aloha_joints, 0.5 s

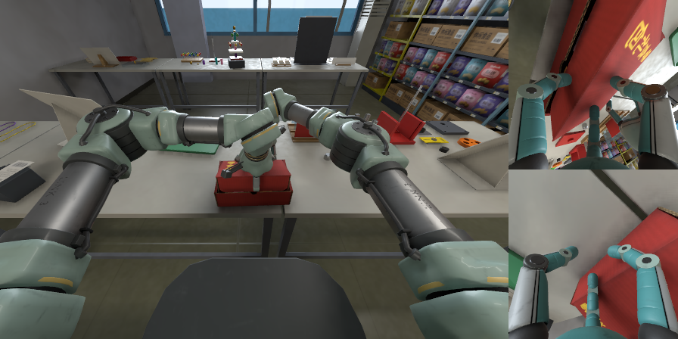R joints 91 6 -91 45 -110 94 4, 665 -16 68, 8 22 -97, -99 -10 -10, 51, tips 0 -34 147, 30 16 147, -29 16 146. L joints 96 14 -88 109 -147 115 118, 511 -3 124, 43 1 -90, 42 88 21, 62, tips 0 37 146, 38 -22 147, -33 -16 146. Torso joints 248. Base. Head 0 42. Camera 110 0 509, 73 0 -68, 0 -100 0
[1.675, 0.238, -1.543, 1.904, -2.573, 2.007, 2.062, 0.44, 0.000, 0.037, 0.146, 0.038, -0.022, 0.147, -0.033, -0.016, 0.146, 1.589, 0.096, -1.584, 0.788, -1.925, 1.636, 0.078, 0.36, 0.000, -0.034, 0.147, 0.030, 0.016, 0.147, -0.029, 0.016, 0.146, 0.248, 0.000, 0.000, 0.000, 0.000, 0.742]

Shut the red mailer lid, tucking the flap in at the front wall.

[1.643, 0.234, -1.528, 1.845, -2.417, 1.993, 2.018, 0.45, 0.000, 0.040, 0.146, 0.035, -0.020, 0.146, -0.034, -0.020, 0.146, 1.585, 0.098, -1.584, 0.797, -1.927, 1.632, 0.083, 0.37, 0.000, -0.034, 0.147, 0.030, 0.016, 0.147, -0.029, 0.018, 0.147, 0.250, 0.000, 0.000, 0.000, 0.000, 0.742]
